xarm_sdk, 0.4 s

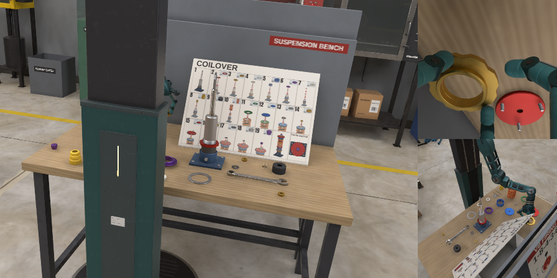R 505 76 97, 7 0 -100, -61 79 -4, 73, tips 0 -50 152, 27 15 150, -47 27 153. Base. Camera -1191 -425 692, 92 14 -37, 19 -98 9
arm.set_servo_cartesian([504.8, 75.9, 97.1, -177.8, 3.2, -142.2])
arm.set_gripper_position(421)
arm.move_thumb(0.0, -50.2, 152.3)
arm.move_index(26.6, 15.3, 149.8)
arm.move_middle(-46.8, 27.0, 152.7)
base.move(0.0, 0.0, 0.0)

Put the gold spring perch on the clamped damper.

arm.set_servo_cartesian([505.2, 76.1, 98.2, -177.7, 3.3, -142.2])
arm.set_gripper_position(335)
arm.move_thumb(0.0, -36.3, 150.0)
arm.move_index(26.6, 15.2, 149.9)
arm.move_middle(-28.9, 17.0, 149.9)
base.move(-4.2, 0.0, 0.0)
